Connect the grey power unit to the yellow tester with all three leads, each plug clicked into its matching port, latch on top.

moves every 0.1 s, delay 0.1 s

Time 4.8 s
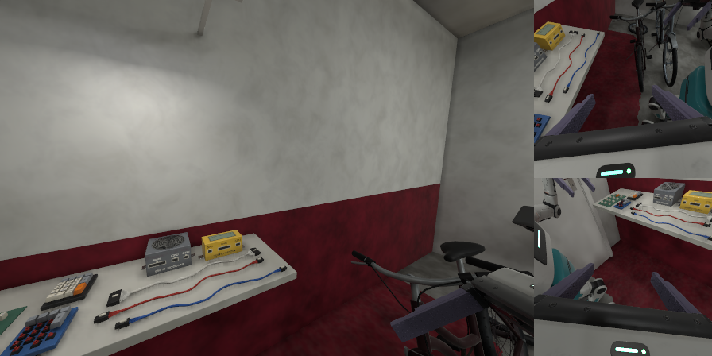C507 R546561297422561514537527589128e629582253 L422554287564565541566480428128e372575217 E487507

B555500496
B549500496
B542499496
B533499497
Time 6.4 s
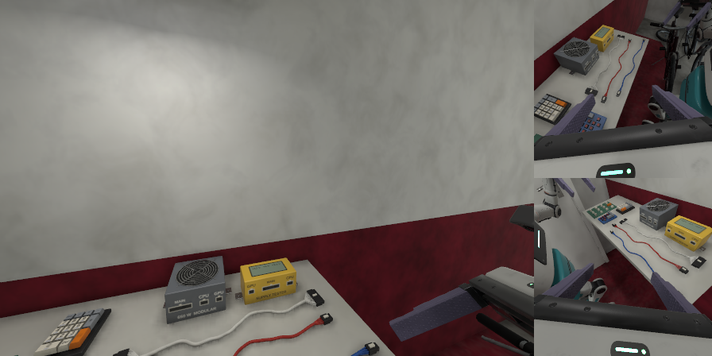C507 R546561297422561514537527589128e629582256 L422554287564565541566480428128e372575221 E487507

L501499499
hold
hold
hold
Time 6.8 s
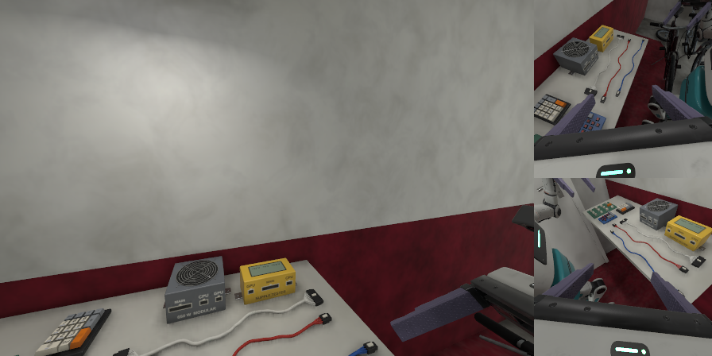C507 R546561297422561514537527589128e628582257 L422554287564565541566480428128e372575221 E487507

E501506
E506527
E513557
E520585
E523597
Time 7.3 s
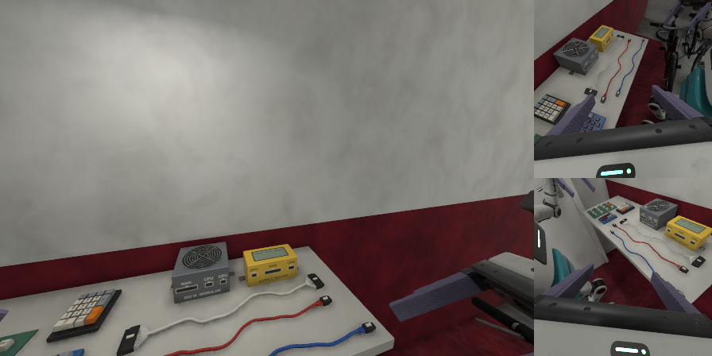C513 R547559296422561516539527588128e629580254 L423551289565565540565480426128e371572225 E489513

E521588
E514560
hold
hold
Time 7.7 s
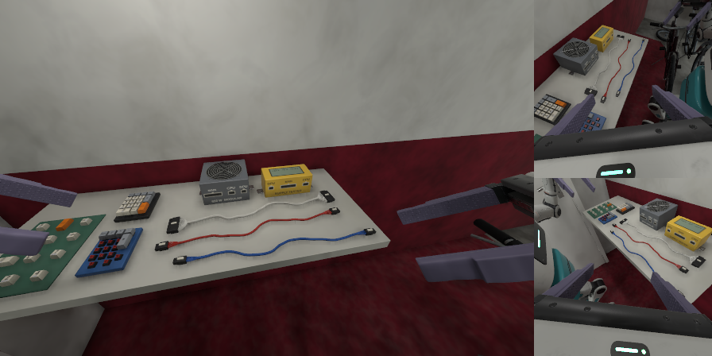C535 R554551294424561523547527584128e631572244 L429543298569565533558480421128e372564239 E494535

hold
hold
hold
hold
R499503511501503502500 L501503505498496501500e495493492
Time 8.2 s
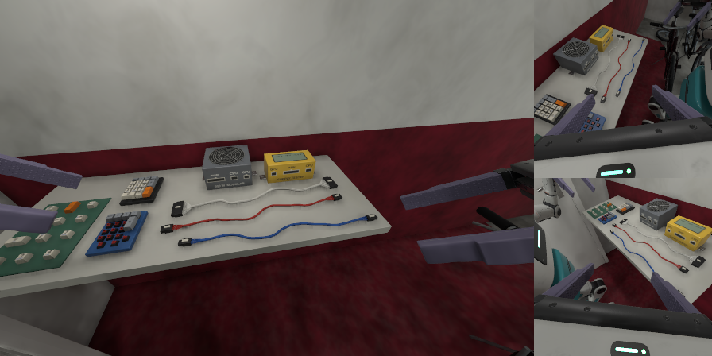C537 R554550294424561524548527583128e631571243 L430542299569565533557480420128e372563241 E494537

R498506522501506504500 L501506510497492501500e492487486
R498507529501508505500 L501507512496489502500e493489488
R497507533501509505500 L502507513496488502500
R497508538500512506500 L502508516495486502500
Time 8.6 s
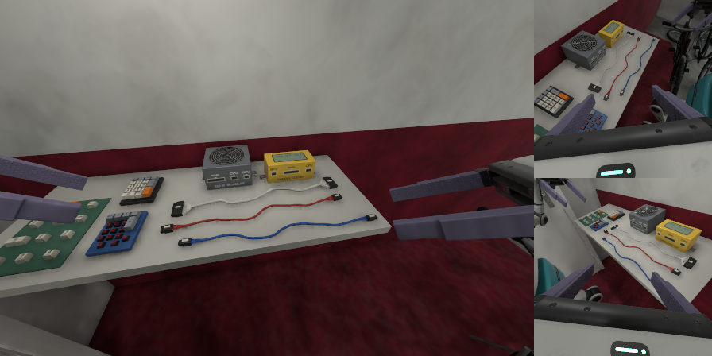C537 R553552304423556532554529579128e629573243 L430545304563568538567477429128e369559237 E494537

R497508543499514506500 L502510518494484502500
R497508545498515506500 L502510518494483501500
R497507544496515505500 L502510517494483501500
R497506541494515505500 L501511516494483502500
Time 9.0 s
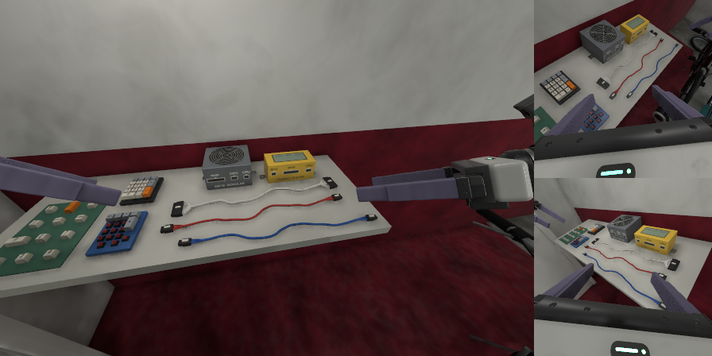C537 R552556323427551545566537566128e629573244 L431549311551574545583474450128e368555238 E494537

R498506538494515504500 L501510516495483501500
R498506535493515503500 L501510516495482501500
R498505533492515502500e503479519 L501510515494482501500
R499505531492515502500e496489524 L501510514494483501500
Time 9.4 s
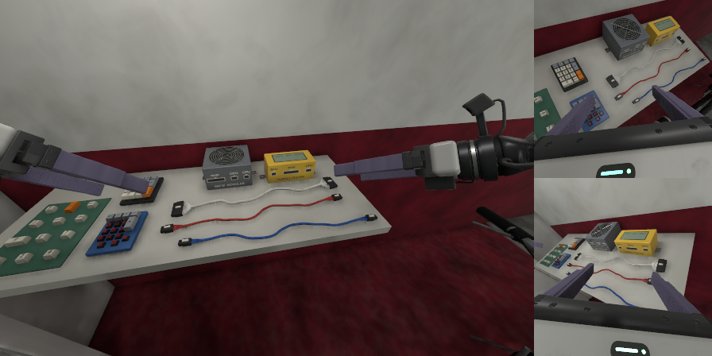C537 R551559339435553555576546545128e632564249 L432554318536579550593472477128e370553245 E494537

R499506528491514502500 L501510513494483501500
R500506525491513502500 L501510513495482501500e507493518
R500506524491514501495 L501510513495482501497e506490516
R500506522490514500500 L500509511495483501500e506488515
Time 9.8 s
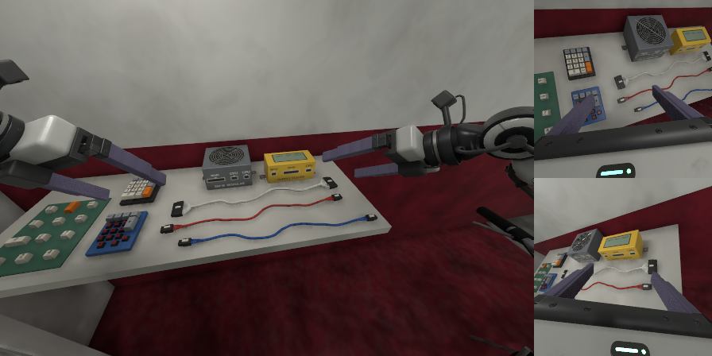C537 R551562351446560559582553521128e629562261 L432558324520584550596473506128e374551254 E494537

R500506520490513500487 L501509511496483501492e505484513
R501506518491513500500 L501509510496482501500e505484513
R501506516491513499493 L501509510496482501495e507482514
R501506515491513499500 L500509510496482501500e507481513
